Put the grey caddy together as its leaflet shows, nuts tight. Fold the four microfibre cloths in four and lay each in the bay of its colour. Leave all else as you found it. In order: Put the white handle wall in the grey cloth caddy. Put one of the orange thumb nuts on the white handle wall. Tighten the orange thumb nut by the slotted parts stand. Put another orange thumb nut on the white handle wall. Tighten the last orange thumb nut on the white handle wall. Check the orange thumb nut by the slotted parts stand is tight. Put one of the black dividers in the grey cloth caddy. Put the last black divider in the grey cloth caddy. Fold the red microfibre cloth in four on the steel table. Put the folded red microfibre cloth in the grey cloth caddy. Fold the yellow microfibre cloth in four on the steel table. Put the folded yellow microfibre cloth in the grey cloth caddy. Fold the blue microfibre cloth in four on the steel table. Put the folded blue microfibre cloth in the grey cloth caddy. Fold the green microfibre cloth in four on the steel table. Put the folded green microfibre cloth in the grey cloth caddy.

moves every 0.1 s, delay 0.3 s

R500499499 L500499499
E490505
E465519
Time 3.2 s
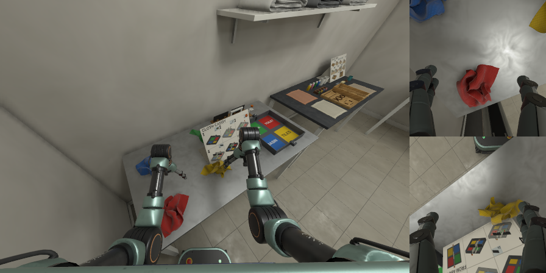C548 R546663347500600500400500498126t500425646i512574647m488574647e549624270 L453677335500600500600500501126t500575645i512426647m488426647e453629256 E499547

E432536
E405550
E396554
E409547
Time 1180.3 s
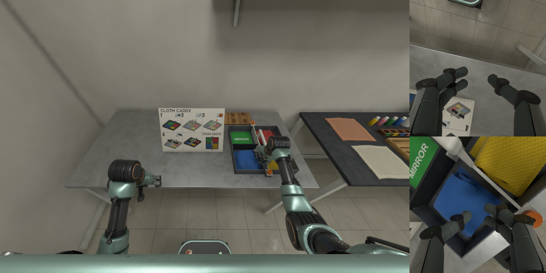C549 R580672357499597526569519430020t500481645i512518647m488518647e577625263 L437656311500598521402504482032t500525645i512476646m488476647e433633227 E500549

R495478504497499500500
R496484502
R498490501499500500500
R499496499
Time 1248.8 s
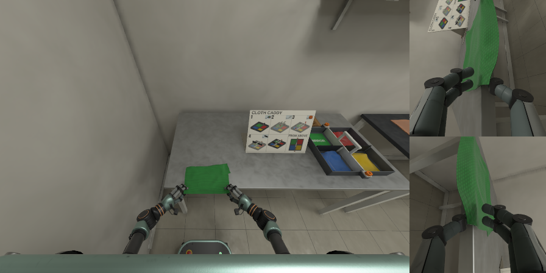C549 R532699321433523570500405531010t500486644i512514646m488513646e568632221 L471699321568523570499595469011t500515644i512487646m488486646e434632221 E500549

Rt500502501i500497501m500497501 Lt500500503i500501502m500501502
Lt500501503i500501502m500500502
Rt500504500i500495500m500495500 Li500504501m500504501
Rt500505500i500494500m500495500 Lt500495500i500505500m500505500
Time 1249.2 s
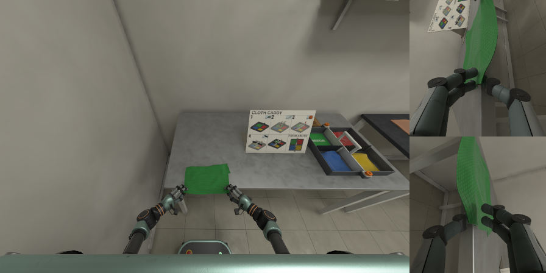C549 R532699321433523570500405531010t500486645i512514647m488513647e568632221 L471699321568523570499595469006t500512644i512490646m488489646e434632221 E500549

Ri500495500m500495500 Lt500495500i500506500m500505500
Rt500504500i500494500m500495500 Lt500495500i500506500m500506500
Rt500505500i500494500m500494500 Lt500494500m500506500
Ri500493499m500493499 Li500505499m500506500
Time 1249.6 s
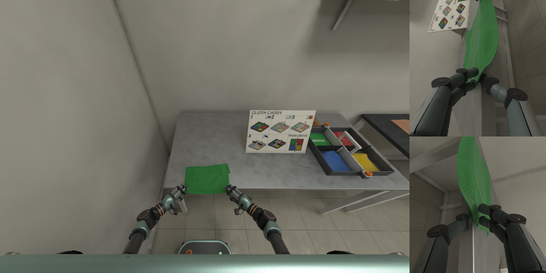C549 R532699321433523570500405531000t500491645i512508647m488508647e568632221 L471699321568523570499595469000t500509646i512494647m488493647e434632221 E500549

Rt500503498i500496498m500496498 Lt500492497i500508497m500505498
Rt500511495i500490496m500491496 Lt500486493i500513494m500511495
Rt500517491i500485493m500486493 Lt500480489i500518491m500515492
Rt500520490i500483492m500484492 Lt500480489
hold
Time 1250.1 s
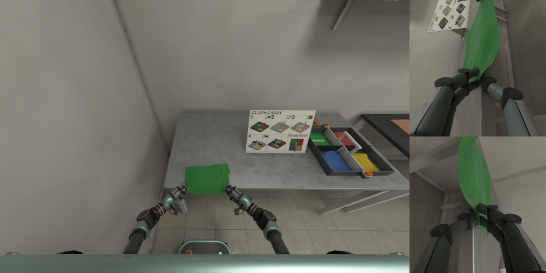C549 R533699321433523570500405531000t500491647i512506648m488505648e568632221 L471699321568523570499595469000t500507647i512495649m488496648e434632221 E500549

hold
R500491500497500500500 L499491501497500500500
R500481502493500500500 L499481502493500500500
R500471503489501500500 L498471504489499500500
R500466504487501501500 L497466504487499500500
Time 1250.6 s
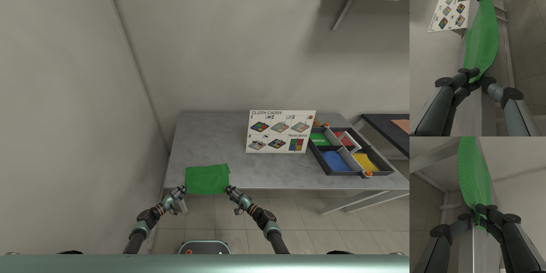C549 R532698321433524570500405533000t500492646i512504648m488504647e568632220 L471699321568524569499595467000t500506647i512495648m488498647e434632220 E500549

R500463505486501501500 L497462505486499500500
R500463505486500500500 L498463505486499499500
R500463504486500500500 L499463505486500499500
R500463504486500501500 L500463504486500499500
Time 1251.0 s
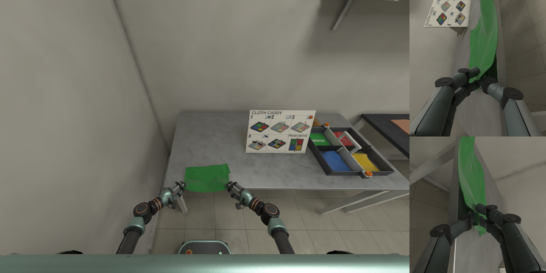C549 R533688322433534566500411546000t500492646i512504648m488504647e569630215 L470688322567535566499589454000t500506646i512495648m488498647e433631215 E500549

R500462503485500501500 L500462504485500500500
R500461503485500501500 L500462503485500500500
R500461503485501500500 L500461504486500500500
R500463503486500500500 L500463503486500499500
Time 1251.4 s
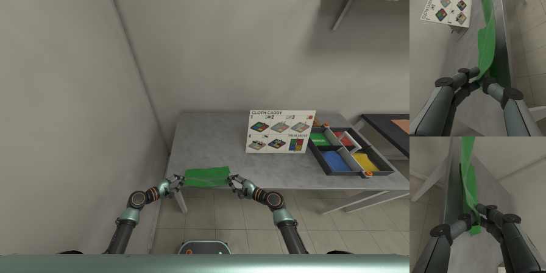C549 R533673324433546558500422562000t500493646i512504648m488504647e573629212 L470673324567546558500578437000t500506646i512495648m488498647e429630212 E500549

R500462503486500501500 L500462502486500499500
R500461502486500501500 L500461501485500500500
R500462499486500501500 L500461499486500500500
R500461497486500500500 L500460497486500500500
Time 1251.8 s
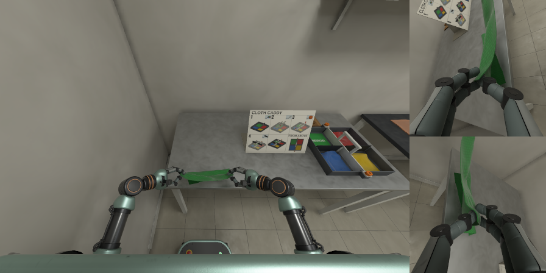C549 R533656325433559546501438579000t500493646i512504648m488504647e579629220 L470656326567558546500562421000t500505646i512495648m488499647e425631220 E500549

R500459495486500500500 L500460495486500500500
R499463493486499500500 L500463493486500500500
R499473486487499501500 L500474486487501499500
R499486478488500501500 L500487478488501499500
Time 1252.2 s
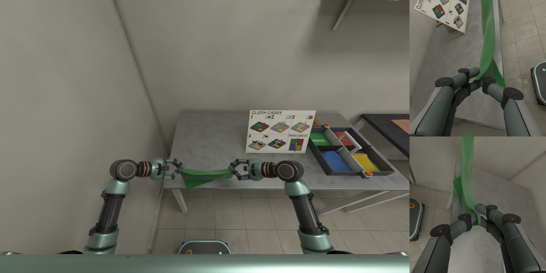C549 R533640324434567534501455589000t500493646i512504648m488504647e583629231 L470640324567567534500545411000t500505646i512495648m488499647e422631231 E500549

R500497474491500500500 L500497474490500500500
R500501475493499500500 L500501475493500500500
R500502484 L500502484
hold
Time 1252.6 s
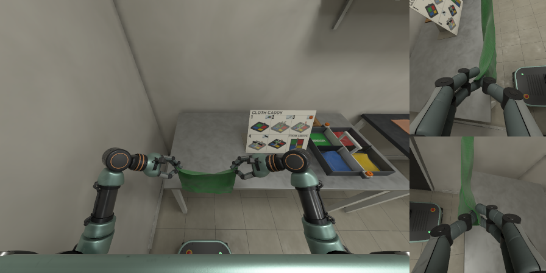C549 R533634316433571523501471596000t500493646i512504648m488504647e587628234 L470634317567571522500529404000t500505646i512495648m488499647e419630235 E500549

hold
hold
hold
L500499498
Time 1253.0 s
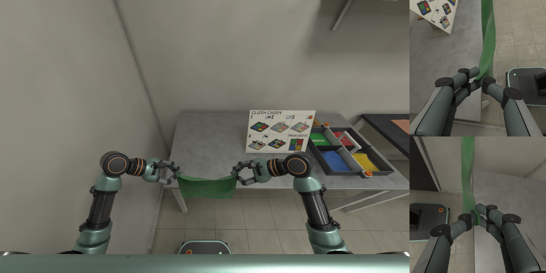C549 R533634313433572520500474596000t500493646i512504648m488504647e589628233 L470634314567572520500526404000t500505646i512495648m488499647e418630233 E500549

R500499497 L500499497
L499499497
hold
R500499499
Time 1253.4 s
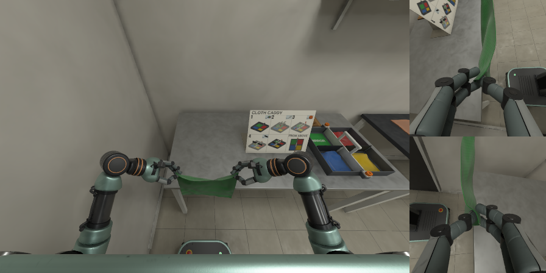C549 R532634313433572520500474596000t500493646i512504648m488504647e589628232 L470634313567571520500526404000t500505646i512495648m488499647e418630233 E500549

hold
hold
R500501499 L500501499
R500508498 L500509498
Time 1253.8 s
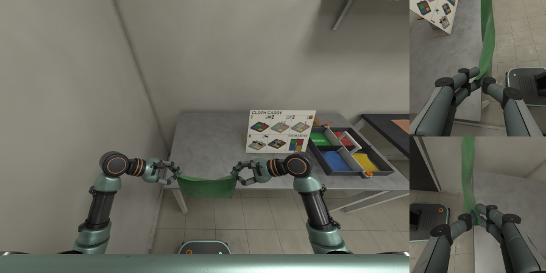C549 R533634313433572520500474597000t500493646i512504648m488504647e589627232 L470634313567571519500526404000t500505646i512495648m488499647e417630232 E500549

R500517498 L501518498
R500526497499501500500 L501526498
R500531498 L501530498
R500531501 L501530502
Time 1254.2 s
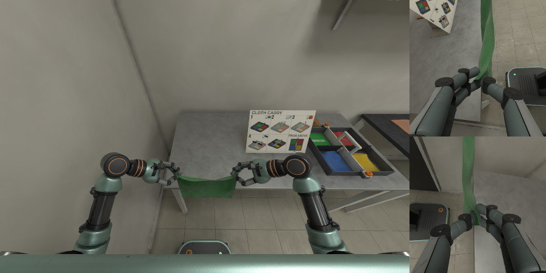C549 R532638313433572520500474597000t500493646i512504648m488504647e588628230 L470638313567571519500526404000t500505646i512495648m488499647e418630230 E500549

R500528507 L500528508499500501500
R500521518 L500521519
R501515528 L500515528500500500500
R501510533501500500500 L500511532501500500500
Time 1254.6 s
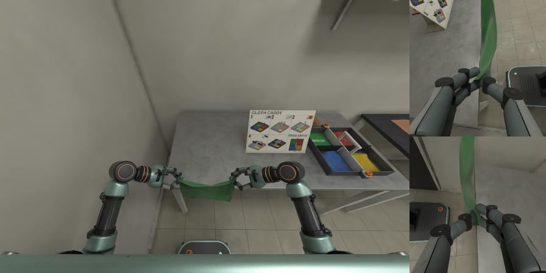C549 R532649313433572519501475597000t500493646i512504648m488504647e584629227 L470649314567571519500526404000t500505646i512495648m488499647e422631227 E500549

R501509534502500500500 L500509533502500500500
R500507532503500499500 L500506532503500500500
R500505532505500499500 L500505532505500500500
R500504532505501500500 L500504532505500500500
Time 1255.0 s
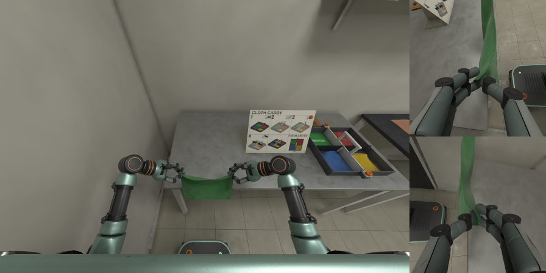C549 R533656326433571520501474597000t500493646i512504648m488504647e577631237 L470656326567572519499526404000t500505646i512495648m488499647e428632237 E500549

R501504533506501500500 L500504534505500501500
R500505533506500500500 L500505534506499501500
R501507533506500500500 L500507532506499500500
R501508533506500500500 L500508532506500500500
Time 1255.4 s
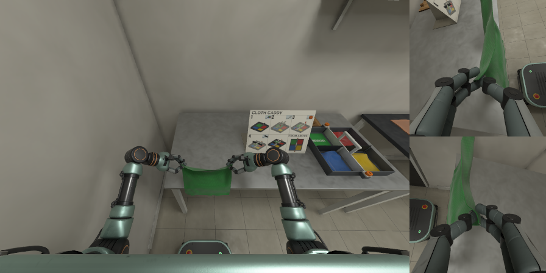C549 R533658340433570525501467595000t500493646i512504648m488504647e573631247 L470658341567570523499532405000t500505646i512495648m488499647e430631249 E500549

R500509532506501499500 L500508532506500500500
R500510531506501499500 L500510532506499500500
R500511531506500499500 L500511532506499500500
R501512531506500500500 L500512531506500500500
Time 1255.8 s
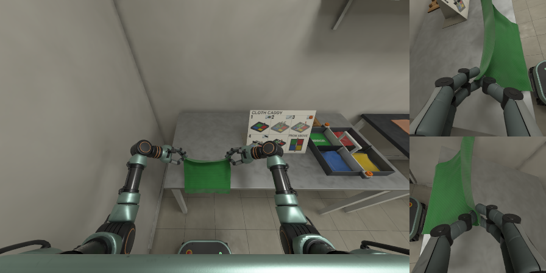C549 R533661352433568529501461592000t500493646i512504648m488504647e571629255 L470661353567569528499539408000t500505646i512495648m488499647e432629256 E500549

R501512530505501500500 L501512529506500500500
R501510525504501500500 L500510524505499500500
R500507518504500500500 L500507518504499501500
R500503509 L499503509
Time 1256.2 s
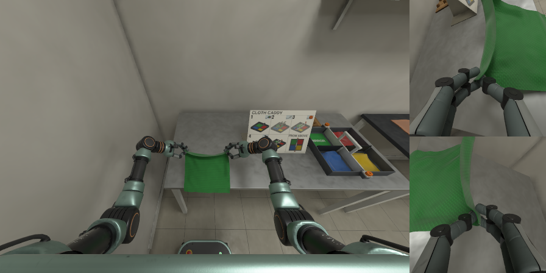C549 R533667367433565535501453588000t500493646i512504648m488504647e569625267 L470667368568565534499547412000t500505646i512496648m488499647e434624268 E500549

L500500502501500500500
hold
hold
hold
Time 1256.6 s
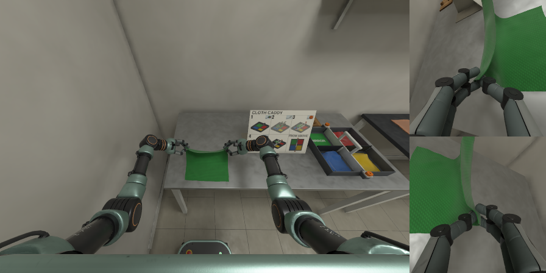C549 R533669372433564537501450587000t500493646i512504648m488504647e568622271 L470670373567564537499550413000t500505646i512496648m488499647e434622272 E500549

hold
L500499500
R500499500 L500499500
L500499500
hold
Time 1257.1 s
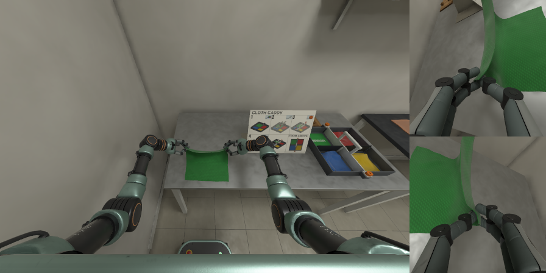C549 R533670372433564537501450587000t500493646i512504648m488504647e568622271 L470670373567564537500550413000t500505646i512496648m488499647e434622272 E500549

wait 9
R500504494503500500500 L500503496503500500500
R500508490506500499500 L500508492506500500500
R501513484508500499500 L500513488508500500500
R501513482510500500500 L500514487510500500500
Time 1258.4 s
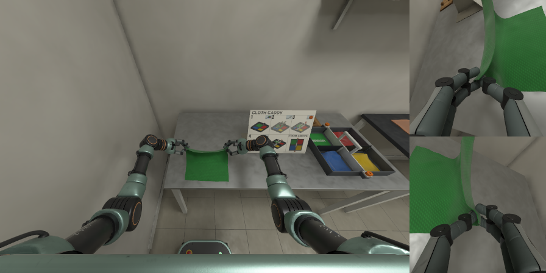C549 R533670373433564538501450587000t500493646i512504648m488504647e568623271 L470670373567564537500550413000t500505646i512496648m488499647e434622272 E500549

R501516479510500500500 L500515483510500500500
R500516478509500500500 L500516479509500500500
R500517475508500500500 L500516476509500500500
R500516474508500500500 L501516475509500500500
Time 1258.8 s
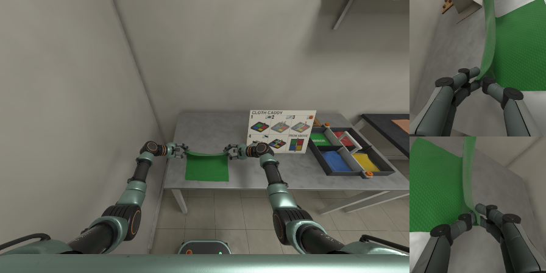C549 R534675367434560545500440580000t500493646i512504648m488503647e569627260 L471675369567559544499560420000t500505646i512496648m488499647e434627264 E500549

R501516473509500500500 L501517474509500500500
R501517474510500500500 L501517473509500500500
R501517475510500500500 L500517474509500500500
R500518475510500500500 L500519474510500500500
